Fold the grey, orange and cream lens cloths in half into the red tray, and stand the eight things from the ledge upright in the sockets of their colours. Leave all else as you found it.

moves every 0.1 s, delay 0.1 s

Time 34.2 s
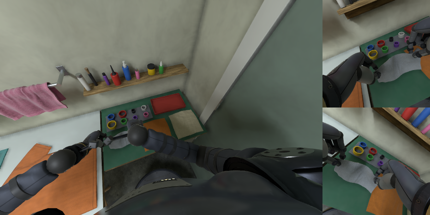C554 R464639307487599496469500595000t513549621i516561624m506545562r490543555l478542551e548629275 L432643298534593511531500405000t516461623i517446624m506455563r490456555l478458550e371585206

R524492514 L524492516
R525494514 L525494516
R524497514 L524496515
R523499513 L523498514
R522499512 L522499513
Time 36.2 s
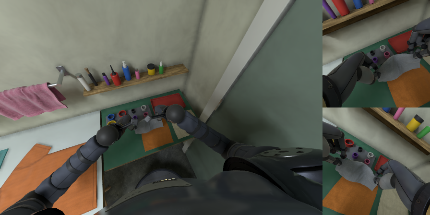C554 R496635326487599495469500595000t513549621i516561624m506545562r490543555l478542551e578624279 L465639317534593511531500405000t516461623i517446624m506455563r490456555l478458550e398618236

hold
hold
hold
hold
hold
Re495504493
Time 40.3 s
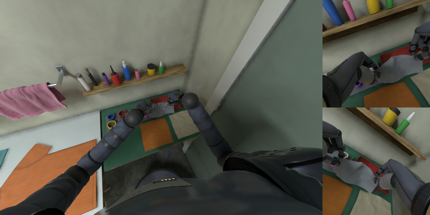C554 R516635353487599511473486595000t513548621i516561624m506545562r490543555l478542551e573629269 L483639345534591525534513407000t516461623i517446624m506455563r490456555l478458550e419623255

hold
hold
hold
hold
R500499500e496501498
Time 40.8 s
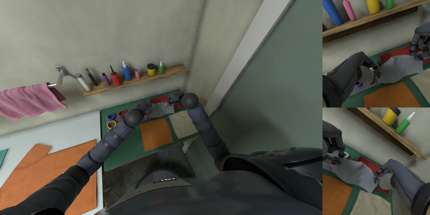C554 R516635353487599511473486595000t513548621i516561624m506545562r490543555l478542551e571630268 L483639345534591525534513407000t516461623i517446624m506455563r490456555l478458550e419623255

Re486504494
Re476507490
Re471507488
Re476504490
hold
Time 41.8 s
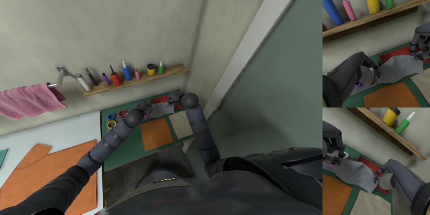C554 R516635353487599511473486595000t513548621i516561624m506545562r490543555l478542551e560633264 L483639345534591525534513407000t516461623i517446624m506455563r490456555l478458550e419623255

R508501509502500500500e512498505 L508500509501499500500e506499509
R512502515503500501500e521496510 L512501515503498501500
R514502520503500501500e520495510 L514502520503498501500
R515502522503500501500e512496509 L514502523503498501500
R513502523504500501500e507497508 L513502524504498501500
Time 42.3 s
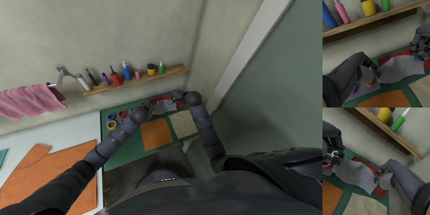C554 R521636360487598515473482594000t513548621i516561624m506545562r490543555l478542551e566631267 L488640352533590528536516408000t516460623i517446624m506455563r490456555l478458550e424623259

R511503524505501501500e506497508 L511503525504498501500
R509503524504501501500e504497509 L509503525504499501500
R508504524504500501500 L506502525504498501500
R505504525504500502500 L505503524504498501500
R503505525505501501500 L503504525504498501500
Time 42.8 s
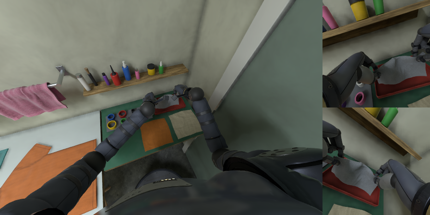C554 R526638373485596522474475593000t513548621i516561624m506545562r490543555l478542551e569629272 L493641365530588536539523411000t516460623i517446624m506455563r490456555l478458550e433620267

R501504526505501501500 L501504525504498501500
R499505525504500501500 L499504525504498501500
R497504524504500501500 L498504525504499501500
R497504520503500501500 L498504520503499501500e504491512
R497503514502500501500 L497503514e499491511
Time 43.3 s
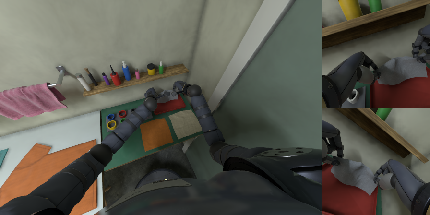C554 R526640387483594529475467591000t513548621i516561624m506545562r490543555l478542551e568627279 L493644379527586542540530413000t516460623i517446624m506455563r490456555l478458550e439617273

R499501507 L498501507e499494506
L499500502501500500500e499498502
hold
L500500499
R500500500
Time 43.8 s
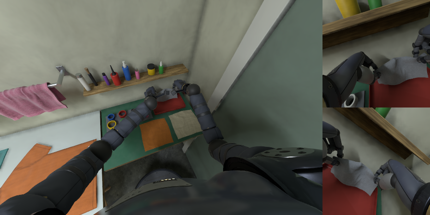C554 R525640390482594530475466591000t513548621i516561624m506545562r490543555l478542551e567626281 L493644382527586544541531414000t516460623i517446624m506455563r490456555l478458550e439614276

hold
hold
hold
hold
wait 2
R498500504
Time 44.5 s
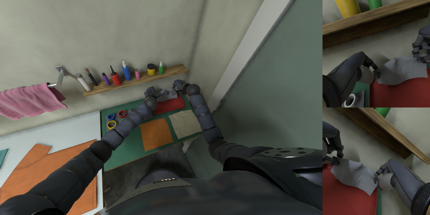C554 R525641389482594530475466591000t513548621i516561624m506545562r490543555l478542551e567626281 L493644382527586544541531414000t516460623i517446624m506455563r490456555l478458550e439614276

R496501509500501500500 L500500500e497496504
R494503512 L500501501e495495505
R495504511 L499501501e495496505
R497507504501500500500 L499503499e497499502
R500508497 L500504498
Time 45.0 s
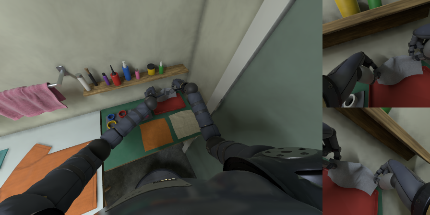C554 R524642394483594530476466591000t513548621i516561624m506545562r490543555l478542551e564625284 L493645382527586544541531414000t516460623i517446624m506455563r490456555l478458550e438613277

R503509491 L501505496
R505508488 L502505495
R505507486 L502504494
R505505485 L503503493
R506505485 L503503491500499500500
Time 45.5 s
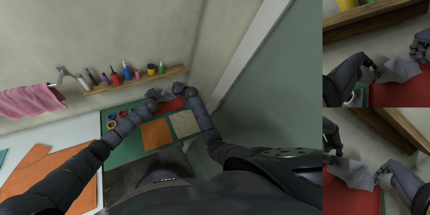C554 R525646389483594531476466591000t513548621i516561624m506545562r490543555l478542551e566627279 L493647380527586544541531414000t516460623i517446624m506455563r490456555l478458550e437614276

R506506486 L503504491
R505506487501500501500 L503506491501500500500
R504506488 L503507491501500500500
R503506490 L502506493
R502504493 L502504495
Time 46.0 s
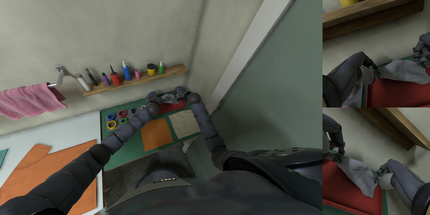C554 R528649382482593532476464590000t513548621i516561624m506545562r490543555l478542551e569629272 L495650375526585545541532415000t516460623i517446624m506455563r490456555l478458550e438617272

L501502497501500501500
R501501499
L500500500500500500500
hold
hold
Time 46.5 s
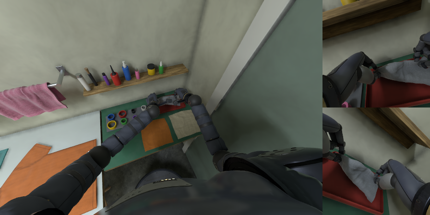C554 R528650380482593532476464590000t513548621i516561624m506545562r490543555l478542551e570630270 L495651374526585545541533415000t516460623i517446624m506455563r490456555l478458550e438618271

R500494500500500499500 L500495499499500500500
R499488499499500499500 L500490499498501499500
R499482499498500498500 L500485498498501499500e493495505
R499479498497500498500 L500483496497502499500
R499480494495499498500 L500484491495502499500
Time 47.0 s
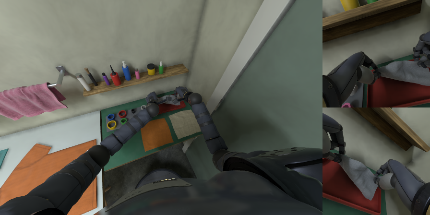C554 R528646380483594530476466591000t513548621i516561624m506545562r490543555l478542551e570629271 L495647374527586543541531414000t516460623i517446624m506455563r490456555l478458550e436617272

R500484488494499498500 L501487486495502498500
R502487481494499498500 L503488480495503498500
R503490475494500498500 L504491475494503498500
R504494473494500498500 L504495474494502499500
R504497474495499498500 L505498474495502499500
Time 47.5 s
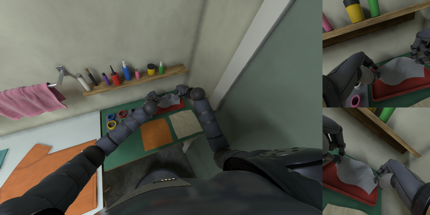C554 R529638372487597521474476593000t513548621i516561624m506545562r490543555l478542551e571629272 L496641365531589534537521410000t516460623i517446624m506455563r490456555l478458550e432617271

R505499475495499498500 L505500475496502499500e493504492
R505501475495500499500 L505501475496502499500
R505504479496500499500 L505503479497502499500
R505508482 L505507482498501499500
R505510488 L504510488
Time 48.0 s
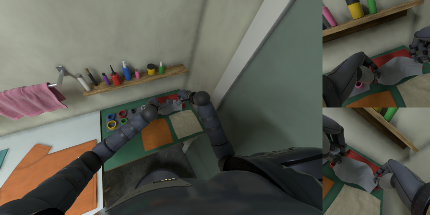C554 R531638359489599513473485595000t513548621i516561624m506545562r490543555l478542551e575630265 L499641351534590526535514407000t516460623i517446624m506455563r490456555l478458550e429620266

R504510492499500500500 L503510492499500500500
R501507497
R500503499 L500502499
hold
L500500500
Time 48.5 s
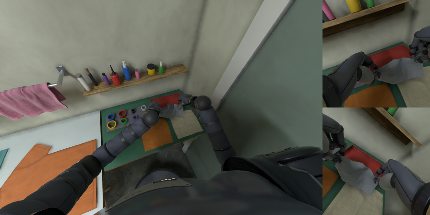C554 R533642355489599512472486595000t513548621i516561624m506545562r490543555l478542551e577630260 L500644347534591525535513407000t516461623i517446624m506455563r490456555l478458550e430622263

hold
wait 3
R499500503 L500500503
R499501507 L499501507500501500500
R498502511499500500500 L498501512499501499500
R497502515498499499500 L497502514498501499500
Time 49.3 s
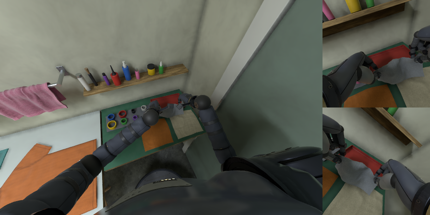C554 R533642356490599511472486595000t513548621i516561624m506545562r490543555l478542551e576630262 L500645349535591525534513407000t516461623i517446624m506455563r490456555l478458550e430621264

R497502516498499499500 L497503515
R498503517498500499500 L497504516498501499500
R497504516498500500500 L498503516498501499500e500492512
R497504516497500499500 L498504516497501499500
R497505516497500499500 L497505516497502499500
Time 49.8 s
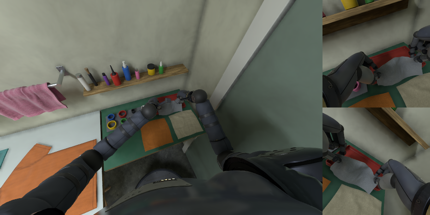C554 R531644364491599508472490595000t513548621i516561624m506545562r490543555l478542551e574629270 L499646357536591521533509406000t516461623i517446624m506455563r490456555l478458550e430618269

R498506517497500499500 L497505515497502499500
R498507516496500499500 L497506514497502499500
R497507515496500499500 L497506513497501499500
R497509514496499499500 L497507513496501499500
R497511513496499498500 L498508512496502499500
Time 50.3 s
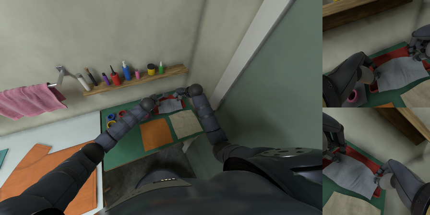C554 R530647373493600500471497596000t513548621i516561624m506545562r490543555l478542551e570626280 L498649365539591514530502405000t516461623i517446624m506455563r490456555l478458550e432615274

R497511513496500498500 L498509513496502498500
R496510513496500499500 L497510512496502499500
R496510514495500499500 L496509512496502499500
R496510514495500499500 L496508512496502499500
R496509514496500498500 L496508513496502499500
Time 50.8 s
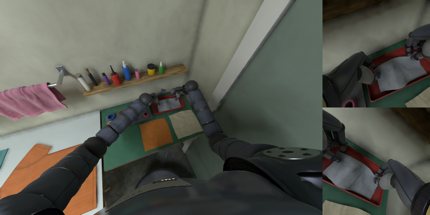C554 R528653380495600492470506595000t513549621i516561624m506545562r490543555l478542551e567622288 L497654371541591506526494404000t516461623i517446624m506455563r490456555l478458550e435611279

R496508513497499498500 L496506513496502499500
R497505510497499499500 L497505510497501499500e503489511
R497504507498500500500 L497504507498501499500e500490509
L498502504e499494505
hold
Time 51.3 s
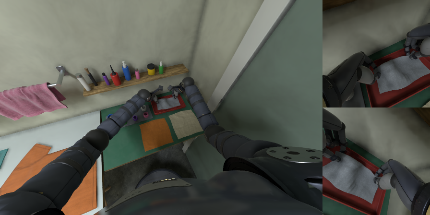C554 R527657385497599485470513594000t513549621i516561624m506545562r490543555l478542551e562618296 L495658376543590499523488404000t516461623i517446624m506455563r490456555l478458550e437605284

hold
hold
Lt501489496r500500501
Rt503500500i501495499m500499503r500499502l500499501 Lt500496498i500503498m500500502r500502502l501501502
Rt503484502i500504500m500500505r500499504l501499503 Lt500508501i499491501m500502507r500504504l502503504
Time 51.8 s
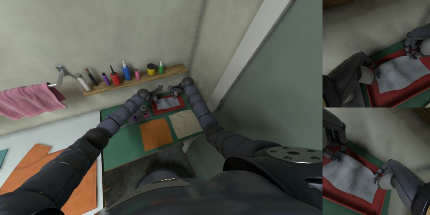C554 R527657386497599486470513595000t513548621i516561624m506545563r490543556l478542551e562618296 L495658377543590498523487404000t516461623i517446624m506455563r490457556l478458551e437605285

Rt502474503i499510501m500499509r500498508l501498507 Lt499517502i498482502m500501507r500501506l501502505
R500500500499500500500t501476502i499512501m500499505r500499505l500499505 Lt499518502i498482502m500501508r500501505l501502507
Rm500500503l500499503 Li499489501m500500505
Rm500500502r500500502l500500502 Lt500505500m500501503r500500502l500500503
Rm500500504 Lm500500502r500500502
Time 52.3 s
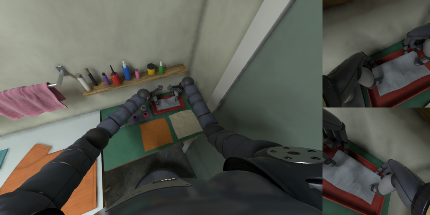C554 R527657386497599485470514594022t515522624i515573625m506544571r490541563l478539557e562618296 L495658377543590498523487404021t515478625i515428626m506456573r490460563l479461559e437605285

Rr500500502l500500502 Lr500500502l500500501
Rr500500502 Lr500500502
R500499501 Lr500500502
R499498503502500500500 L499498502501499500500
R499496505503500500500 L498496504503498501500
R498493505505501501500 L497493505505497502500
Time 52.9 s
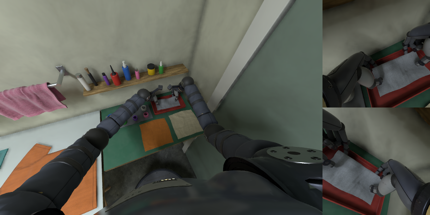C554 R527657386497599486470513595023t515521624i515573625m506544574r490541566l478539559e562618296 L495657377543590499524488404023t515479625i515427626m506456574r490459566l479461560e437605285

R498490506508501502500 L497490505507497503500
R498488504510501503500 L497487504509496503500
R499486502511501504500 L498485502510495503500
R499485500510501504500 L499485499510495503500
R499486497508500503500 L500485497508496502500
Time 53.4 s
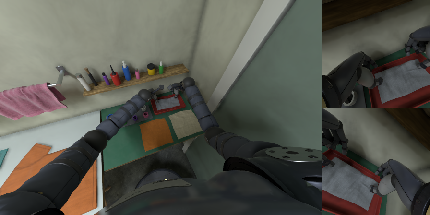C554 R525651389493600500471498596023t515521624i515573625m506544574r490541566l478539559e563620293 L493652380538591514530502405023t515479625i515427626m506456574r490459566l479461560e435606283

R499487495507500502500 L499486494506497502500
R500488493506500502500 L498488493505498502500
R500490493505501501500 L499490493504498501500
R500493494503501501500 L500493494503499501500
R499497496 L500497496
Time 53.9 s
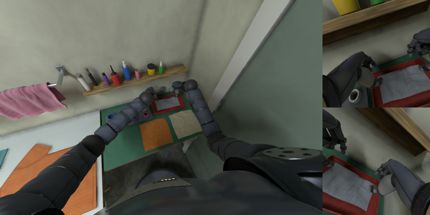C554 R525645387489599513472485595023t515521624i515573625m506544574r490541566l478539559e566623287 L492644378534590527535514408023t515479625i515427626m506456574r490459566l479461560e433610280

R500499499
R500500500 L500500500
hold
R500499499t500495500i500505500 L500499499t500503500i500497500
R498499494t500486500i500513500 L498499493t500511500i500489500
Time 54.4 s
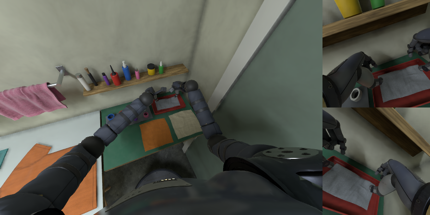C554 R525644386489598514473484595023t515521624i515573625m506544574r490541566l478539559e566624286 L492644377533590528535516408023t515479625i515427626m506456574r490459566l479461560e432610279

R497499487499499500500t500484500i500515500e498504491 L496499486499500500500t500516500i500484500
R495499479498499500500 L494499478498500500500
R493497473498499500500 L494498472498500500500e483506487
R492498469497499500500 L492499468497501500500
R492499468497499500500 L492499467496501500500
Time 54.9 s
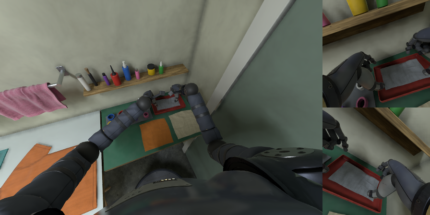C554 R523643376488599511472486595047t515504624i515589625m506544574r490541566l478539559e566627281 L490643367533591526535514407047t515495625i515411626m506456574r490459566l479461560e427613274

R491500468496499500500 L491499467
R490500467496499501500 L491499466497500500500
R490500467497499501500e504506482 L490500466496501500500
R490501466497499500500e513503486 L490501466
R489502466497499500500e512502485 L489503466497501500500e480503481
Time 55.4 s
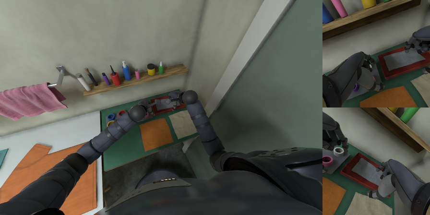C554 R518643359487599506470491595048t515504624i515589625m506544574r490541566l478539559e566630270 L485643348533592520534508406047t515496625i515411626m506456574r490459566l479461560e417617265

R487503466497499500500 L489504465497501500500e480501479
R486506465496499500500 L488505465497501500500e481502477
R486507465496499500500 L488507465497501500500e482502475
R488508467e502503479 L489509467497501500500e483502476
R490510469497500501500e506502481 L491510469497501500500e485501477
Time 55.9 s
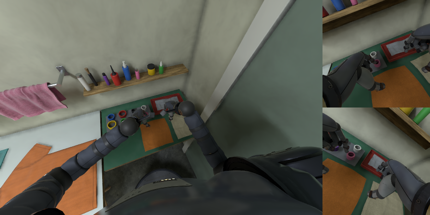C554 R511646340487599500469496595048t515504624i515589625m506544574r490541566l478539559e569632260 L478646330534593515533504406047t515496625i515411626m506456574r490459566l479461560e407619253

R493512471497500500500 L494511471e488501478
R496513474497499500500 L497513474498501500500
R498518477 L498519477
R500523481 L499523481
R501522486 L501522486
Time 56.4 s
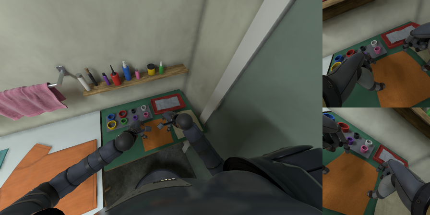C554 R508654326487599496468500595048t515504624i515589625m506544574r490541566l478539559e571633249 L476654316534593512531501405047t515496625i515411626m506456574r490459566l479461560e401619241

R502517491 L501517491
R502510496 L501509495
L500503498
R500500500
hold
hold
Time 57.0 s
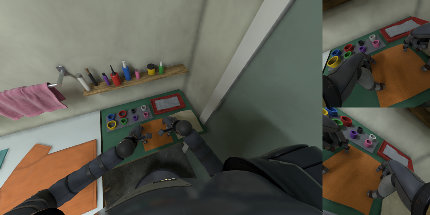C554 R509660323487599496468500595048t515504624i515589625m506544574r490541566l478539559e573632242 L476659312534593512531501405047t515496625i515411626m506456574r490459566l479461560e401621235

R500501500 L501501501
R500503500 L501502501
R500504500 L501502500
R499503500
R499503499 L501502500
Ri500501500
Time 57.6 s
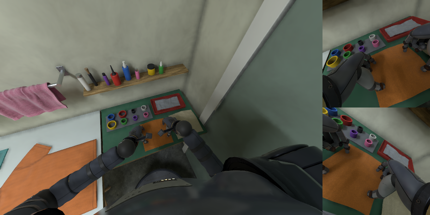C554 R508661323487599496468500595048t515504624i515589625m506544574r490541566l478539559e573632242 L476660312534593512531501405047t515496625i515411626m506456574r490459566l479461560e402621235

R500504500 L500502501
R500504500 Lt500497500i500502500r500500499
L501503500t501492500i501507500m500500497r500500497l500500498
Lt501491500i501508500l501500497
Ri500502501 Lm500500497r500500497
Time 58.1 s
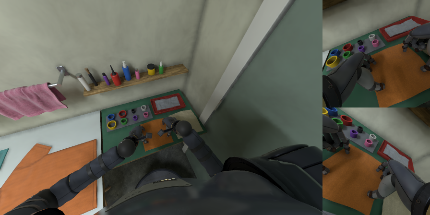C554 R508661323487599496468500595048t515504624i515589625m506544574r490541566l478539559e573632242 L477661313534593512531500405046t514496624i515413626m506456574r490459565l479461559e402621236

Rt501501501 Lt501492500i500503500m500500497r500500497l501500497
L500503502m500500497r500500497
R500504500 Lt501493500m500500497r500499498l500499498
Rt500504500i500500499 Lt501494500i500499500m500500499r500499500l500499500
Rt501510500i501493500m500500497r500500498l501500499 Lm500500501r500500501
Rt501518499i501485500r500500497l501500497 Lm500500502r500500502l500500502
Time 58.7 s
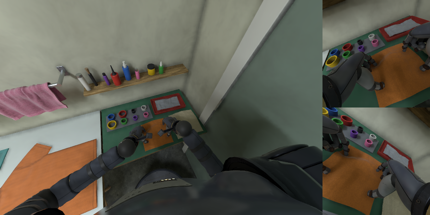C554 R508661323487599496468500595047t515504625i515589626m506544574r490541566l478539559e573632243 L477661312534593511531500405040t515493624i516419626m506456568r490459561l479460555e402621236

Rt501519499i501484500m500500497 Lt500495500m500500503r500500502
Rt501513499i501489499m500500497r500500497l501500497 Li499499500r500500502
Rt500507499i500492499m500500497r500500497 Lm500500502l500500501
Rt500505499i500493499m500500497l500500498 Lr500500501
R500504500t500504500i500496500m500500497r499500497l500501498 Li500498500m500500501r500500501l500500501
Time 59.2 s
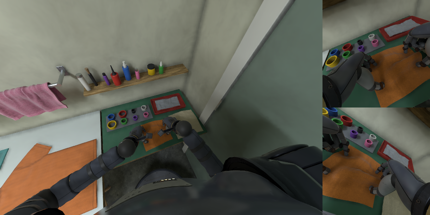C554 R508661323487599496468499595028t516519624i516578625m506544569r491541561l479539555e573632242 L477661312534593511531500405040t515493624i515419626m506456572r490459563l479460557e402621236

Rt500502500i500497500r499501498 Lt500496500
Rm500499500r500501500l500501500
Rm500500502r500500502l500500502
Rt500507499i500491499m500500503r500500503 Lt500489500i500505500
Rt501519496i502480496m500500501r500500501 Lt501477498i501517498m500500498r500500498l500500499
Rt502530491i503469491m500500498r500501498l500500499 L500504502t502465494i502529494m500500497r500500497l500500498
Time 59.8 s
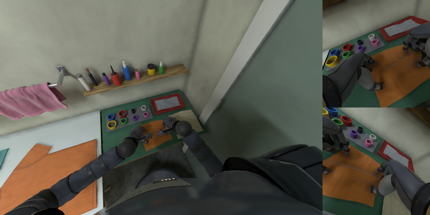C554 R508661323487599496468499595026t515520624i515578625m506544569r490541561l479540555e573632242 L477661312534593511531500405041t515493624i515418626m506456572r490459564l479460558e402621236

Rt503530490i504470490m500500497l500501498 Lt502462490i503532490m500500497
R500503500t502519494i503483494m500500497r500500497 L499503501t502469490i504524491m500500497r500500497l501499498
Rt500508499i501493499m500500497r500501497l501501498 Lt501484495i502513496m500500497r500500497l501499498
R500503499t500503500i500497500m500500497l500501498 L500501500t500493499i500505499m500500497l501499498
Rt500507498i500492498m500501498r500501498 L501502501t498499501i498500501m500500497r500499497l500500498
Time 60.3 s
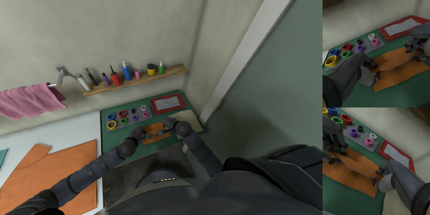C554 R508661323487599496468500595000t517542620i518555622m506544565r490542558l478541553e573632242 L477661312534593512531501405000t518460620i519446621m506456568r490459560l479460555e402621235

R500504500t501512496i501488496m500501498l500500498 Lt500495499i501504499m500500497l500500498
Rt502516494i502484494 L501503500t500491498i501509498m500500497r499499498l500500498
Rt502519492i503481492 Lt501487495i502513495m500499498r499499498l500499498
Rt503523489i504478489r499501499 Lt501483494i502517493
R501504500t503524488i504477488 L500504501t502480491i504520490r500499499
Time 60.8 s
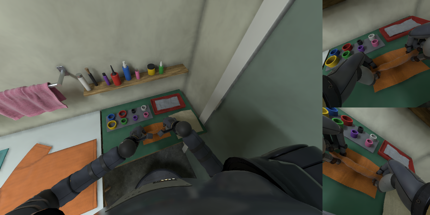C554 R508661323487599496468499595000t516542621i517555623m507545562r490543556l478542551e573632242 L477661313534593512531501405000t516459621i517445623m507456563r490458557l478459552e403621236

Ri505476488 Lt503477489i505523488
Rt503524488 Lt503477489i505524488
R500503500 L500503501
Rt504524488i505475487 Lt503476489
R501504500 Li505525487
